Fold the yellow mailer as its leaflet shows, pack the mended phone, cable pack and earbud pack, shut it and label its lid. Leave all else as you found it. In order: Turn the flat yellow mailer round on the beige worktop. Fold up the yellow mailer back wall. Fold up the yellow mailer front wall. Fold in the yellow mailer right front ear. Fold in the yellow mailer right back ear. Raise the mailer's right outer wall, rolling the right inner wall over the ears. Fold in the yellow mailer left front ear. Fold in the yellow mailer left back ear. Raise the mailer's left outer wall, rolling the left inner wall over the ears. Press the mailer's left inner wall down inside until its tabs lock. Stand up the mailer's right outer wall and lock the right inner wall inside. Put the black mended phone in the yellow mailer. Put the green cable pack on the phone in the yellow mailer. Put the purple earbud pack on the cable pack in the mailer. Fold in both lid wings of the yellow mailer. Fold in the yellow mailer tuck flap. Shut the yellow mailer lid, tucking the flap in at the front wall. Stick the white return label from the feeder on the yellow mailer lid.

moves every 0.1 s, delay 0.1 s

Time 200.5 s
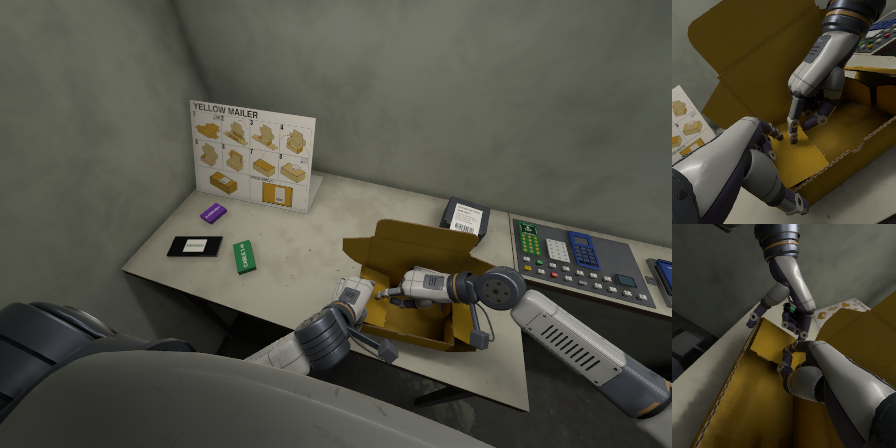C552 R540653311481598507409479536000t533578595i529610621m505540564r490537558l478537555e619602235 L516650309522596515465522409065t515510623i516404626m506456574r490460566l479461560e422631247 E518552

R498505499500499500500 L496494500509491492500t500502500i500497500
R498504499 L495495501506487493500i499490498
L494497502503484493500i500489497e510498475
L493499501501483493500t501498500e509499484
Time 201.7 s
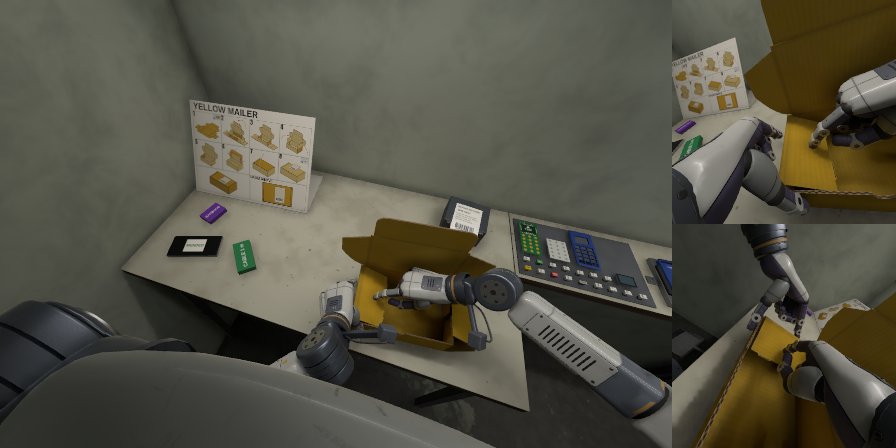C552 R539654311480598508409479535000t533578595i529611621m505540564r490537558l478537555e619602236 L511652309536592516514511402068t516510623i515399625m506456574r490460566l479461560e425631240 E518552

R498507501 L502505501491505499500
R497511501 L501502501t500499500
R496514502 Li500495498
R497515502i500497501 Li500495498
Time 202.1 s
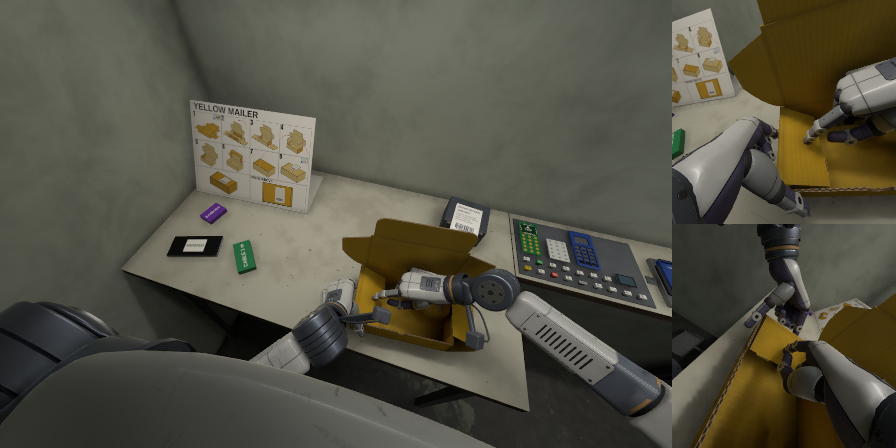C552 R538657311480598507409479535000t533578595i529611621m505540564r490537558l478537555e617604236 L512653309537593504509500400071t516513623i515398625m506456574r490460566l479461560e425632243 E518552

R497514502 Lt499499500i500494498
R497513501 Li500493498
R496511501
R495510502 Li500499499
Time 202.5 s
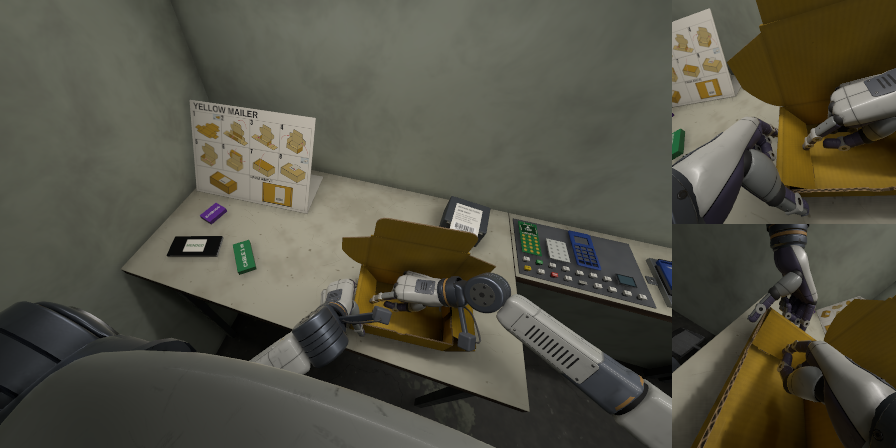C552 R537662312480598507409479535000t533578595i529608622m505540564r490537558l478537555e615606237 L512654309537593504509500400072t515512623i515394623m506456574r490460566l479461560e425632243 E518552

R494507502 Lt500501500
R493505502 Li501500500
R496504501i500501499
Ri499502499
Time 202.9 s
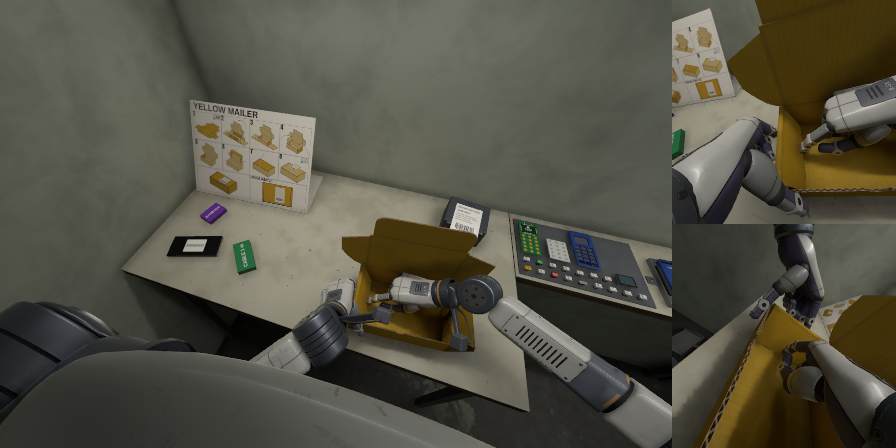C552 R535665312480598507409479535000t533578595i529607622m505540564r490537558l478537555e613608238 L512654309537593504509501400072t515513622i515395624m506456574r490460566l479461560e425632243 E518552

Li501498499
R499500500i500503499 Lt501499500
Ri500503499 Li501497499
Ri500504499
Lt500500501
